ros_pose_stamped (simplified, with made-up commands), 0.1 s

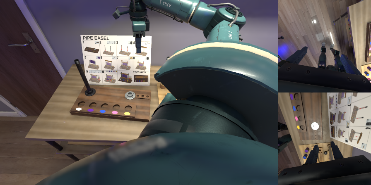R 379 -509 295, 0 0 -100, 64 -77 0, 40. L 376 180 337, 0 0 -100, 0 -100 0, 110. Base. Head -56 48. Camera 74 -65 584, 37 -55 -74, -83 -56 0
right_pose: {position: {x: 0.3792, y: -0.5086, z: 0.2949}, orientation: {x: 0.941, y: 0.339, z: 0.001, w: 0.000}}
right_gripper: {position: 0.0402}
left_pose: {position: {x: 0.3763, y: 0.1800, z: 0.3365}, orientation: {x: 1.000, y: 0.001, z: 0.000, w: 0.001}}
left_gripper: {position: 0.1100}
base: {forward: 0.0000, left: 0.0000, turn_left: 0.000}
head: {pan: -0.976, tilt: 0.840}

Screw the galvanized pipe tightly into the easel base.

right_pose: {position: {x: 0.3352, y: -0.5500, z: 0.2902}, orientation: {x: 0.949, y: 0.315, z: 0.000, w: -0.004}}
left_pose: {position: {x: 0.3761, y: 0.1798, z: 0.3364}, orientation: {x: 1.000, y: 0.001, z: 0.000, w: 0.000}}
base: {forward: -0.0001, left: 0.0000, turn_left: 0.000}
